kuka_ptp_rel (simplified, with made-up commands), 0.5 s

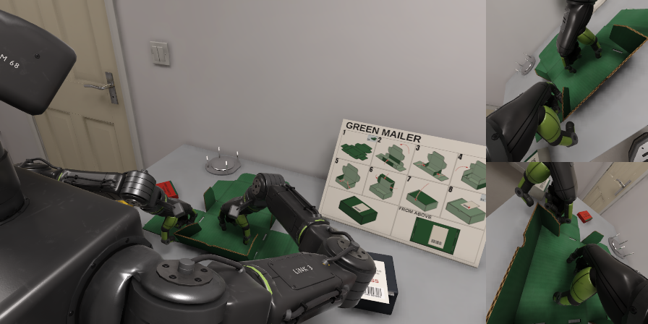R joints 62 25 -74 79 83 -55 -30, 516 -21 837, -1 0 -100, 27 96 0, 46, tips 15 5 124, 16 88 125, 6 44 73, -10 40 65, -21 39 59. L joints 56 38 -77 122 32 -86 71, 417 91 861, -7 2 -100, -99 13 7, 27, tips 16 -18 107, 16 -76 108, 6 -44 74, -10 -40 66, -22 -39 60. Torso joints 425. Base. Camera -121 -380 1488, 77 40 -50, 45 -89 -1

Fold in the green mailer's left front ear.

R: GRIP(48.3)
L: PTP_REL {A1 0.18, A2 -1.98, A3 -0.10, A4 -1.73, A5 -0.25, A6 -0.29, A7 -0.01}
L: GRIP(21.2)
L: SET_thumb({thumb_x 0.4, thumb_y -0.3, thumb_z 0.3})
L: SET_index({index_x 0.5, index_y 6.1, index_z 0.0})
